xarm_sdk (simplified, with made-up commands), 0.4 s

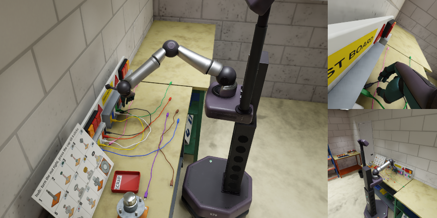R 657 94 944, 15 1 -99, 5 -100 0, 18, tips 14 30 123, 24 62 125, 6 66 127, -10 40 64, -22 39 58. Base. Camera 63 1468 2070, 19 -76 -62, -97 -24 0
arm.set_servo_cartesian([656.9, 93.7, 943.5, 179.8, -8.9, 3.1])
arm.set_gripper_position(163)
arm.move_thumb(14.2, 30.2, 123.1)
arm.move_index(24.2, 61.7, 125.2)
arm.move_middle(6.0, 65.6, 126.6)
arm.move_ring(-10.0, 40.4, 64.0)
arm.move_little(-21.7, 38.5, 57.9)
base.move(0.0, 0.0, 0.0)

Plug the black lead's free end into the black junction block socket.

arm.set_servo_cartesian([615.3, 89.8, 965.3, 179.6, -14.6, 3.2])
arm.set_gripper_position(206)
arm.move_thumb(14.9, 27.8, 124.4)
arm.move_index(24.9, 65.3, 125.9)
arm.move_middle(6.0, 66.3, 125.6)
arm.move_ring(-10.0, 40.4, 66.0)
arm.move_little(-20.7, 38.5, 59.9)
base.move(0.0, 0.2, 0.0)
